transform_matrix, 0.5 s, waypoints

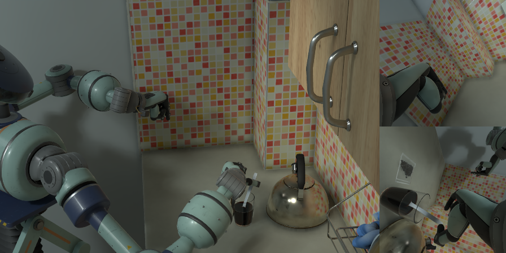R 521 -493 139, 90 -16 -41, 18 98 -1, 25, tips 17 18 107, 17 74 107, 6 43 73, -10 40 65. L 547 -147 236, 47 -1 -88, -88 -1 -47, 0, tips 21 -44 80, 17 -48 125, 6 -43 75, -10 -40 66. Camera -753 -1364 1065, 68 59 -44, 64 -77 -4
right matrix: -0.405 0.179 0.897 0.521 0.069 0.984 -0.165 -0.493 -0.912 -0.005 -0.411 0.139; gripper: 0.025; thumb: 0.017 0.018 0.107; index: 0.017 0.074 0.107; middle: 0.006 0.043 0.073; ring: -0.010 0.040 0.065
left matrix: 0.004 -0.884 0.468 0.547 -1.000 -0.009 -0.007 -0.147 0.010 -0.468 -0.884 0.236; gripper: 0.000; thumb: 0.021 -0.044 0.080; index: 0.017 -0.048 0.125; middle: 0.006 -0.043 0.075; ring: -0.010 -0.040 0.066

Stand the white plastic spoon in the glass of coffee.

right matrix: -0.405 0.180 0.896 0.452 0.070 0.984 -0.166 -0.480 -0.912 -0.005 -0.411 0.205; gripper: 0.028; thumb: 0.016 0.017 0.106; index: 0.016 0.076 0.107; middle: 0.006 0.043 0.074; ring: -0.010 0.040 0.066
left matrix: 0.004 -0.883 0.469 0.547 -1.000 -0.009 -0.007 -0.147 0.010 -0.469 -0.883 0.236; index: 0.017 -0.048 0.124; ring: -0.010 -0.040 0.067
